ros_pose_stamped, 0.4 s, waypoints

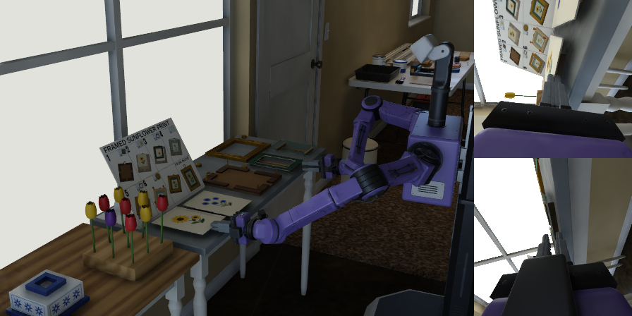R 553 -100 21, 98 -10 -15, -15 2 -99, 14. L 676 564 21, 98 -11 -14, -14 1 -99, 2. Base. Camera -39 2163 881, 35 -87 -34, -93 -37 0
right_pose: {position: {x: 0.5534, y: -0.1005, z: 0.0214}, orientation: {x: -0.508, y: 0.563, z: -0.484, w: 0.438}}
right_gripper: {position: 0.0138}
left_pose: {position: {x: 0.6761, y: 0.5641, z: 0.0210}, orientation: {x: -0.503, y: 0.562, z: -0.489, w: 0.437}}
left_gripper: {position: 0.0016}
base: {forward: 0.0000, left: 0.0000, turn_left: 0.000}

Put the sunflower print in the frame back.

right_pose: {position: {x: 0.5536, y: -0.1004, z: 0.0213}, orientation: {x: -0.508, y: 0.563, z: -0.484, w: 0.438}}
left_pose: {position: {x: 0.6716, y: 0.5603, z: 0.0551}, orientation: {x: -0.505, y: 0.564, z: -0.487, w: 0.435}}
left_gripper: {position: 0.0000}
base: {forward: -0.0002, left: 0.0000, turn_left: 0.000}
